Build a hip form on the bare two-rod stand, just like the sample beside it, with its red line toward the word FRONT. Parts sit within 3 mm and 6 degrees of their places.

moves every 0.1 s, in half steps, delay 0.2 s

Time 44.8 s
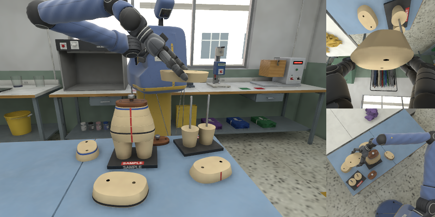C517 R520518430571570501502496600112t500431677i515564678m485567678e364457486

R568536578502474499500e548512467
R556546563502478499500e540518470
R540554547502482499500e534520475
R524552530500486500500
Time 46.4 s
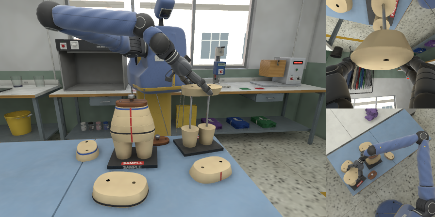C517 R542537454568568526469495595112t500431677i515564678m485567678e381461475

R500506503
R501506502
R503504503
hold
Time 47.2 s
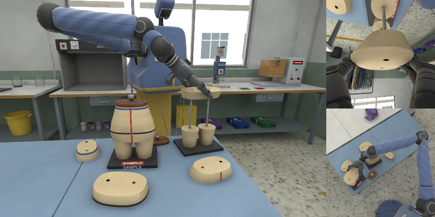C517 R542540454568568526469495595112t500431677i515564678m485567678e381462474

R501554502e507526492
R501560502e504528492
R501574504e505536491
R501580504e510540490
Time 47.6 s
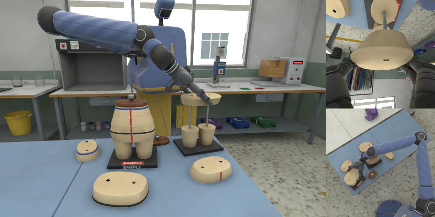C517 R542550453568568526469495595112t500431677i515564678m485567678e382466473

R501580504e510542490
R501572502e508538491
R500562503e505536493
R501550504e508526494
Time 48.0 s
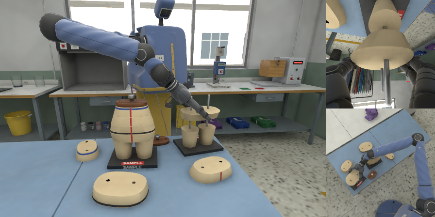C517 R542565454568568526469495595112t500431677i515564678m485567678e384473471

R500534503
R501524502500500500500
R503512503
hold
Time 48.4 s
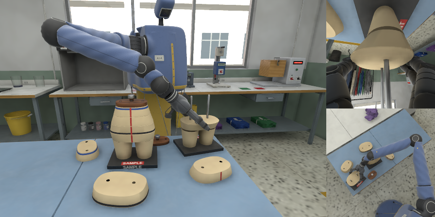C517 R542577454568568526469495595112t500431677i515564678m485567678e385478470

hold
Rt500516502i500484500m500482501
Rt500505501i500494501m500494501
R501496502t500499500i500501500m500501500
Rt500498500i500502500m500502500
Rt500498500i500503500m500503500
Rt500497500i500503500m500503500
Rt500490500i500515500m500511500
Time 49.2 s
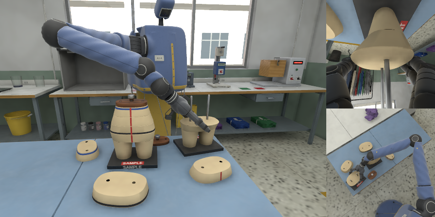C517 R542578453568568526469495595118t500428676i515566678m485570678e386479469

Rt500486500i500515500m500512500
Rt500490500i500512499
hold
R501494504i500501500
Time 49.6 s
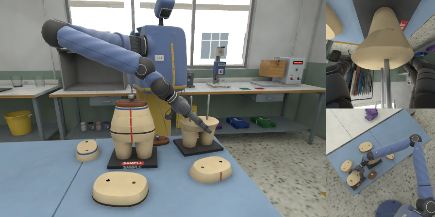C517 R542578454568568526469495595139t500418676i515579679m485580678e386479469

R500472503t500497501i500506500m500506500
R500446500t500495500i500506500
R499422498499502498500
R497406493500504500500e483460514
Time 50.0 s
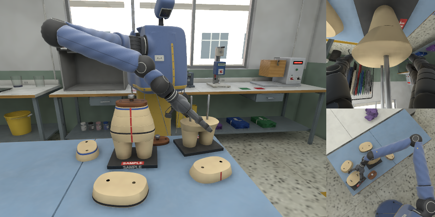C517 R542576454569568526469495595150t500413677i515585678m485586678e385478470

R495396481498506501500e481452515
R494394474498508501500e484458515
R489400460500508500500e484462515
R481406448500508500500e484464515
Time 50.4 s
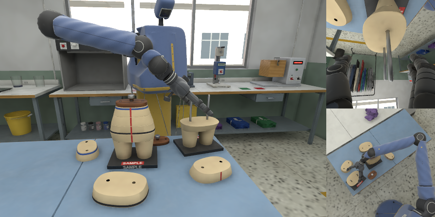C517 R541555450570568522473496596152t500409676i515589678m485590678e381470473

R476418435497510500500e484468515
R468430425497510500500
R463446416498510501500
R458462413498512501500
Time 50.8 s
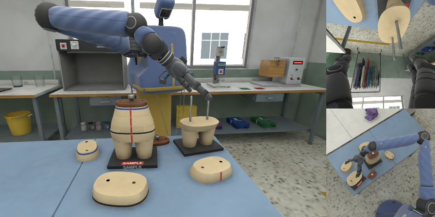C517 R536536437571568517480497598152t500409676i515589678m485590678e378462476

R451476411497512500500
R442486413497514500500e486500508
R437494415498514501500e486500508
R430500420498514501500e483506508
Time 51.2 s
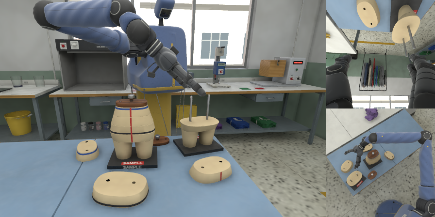C517 R526529417572568510488498599152t500409676i515589678m485590678e375459478

R425508427497514500500e476512512
R420512433496514501500
R414516441497514503500
R410520449498514501500
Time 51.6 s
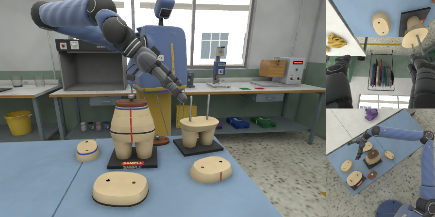C517 R510531400573568503498499600152t500409676i515589678m485590678e371460480

R410528455497514500500
R409538460496514501500e465524520
R411548466497514503500e469520519
R417556474498514501500
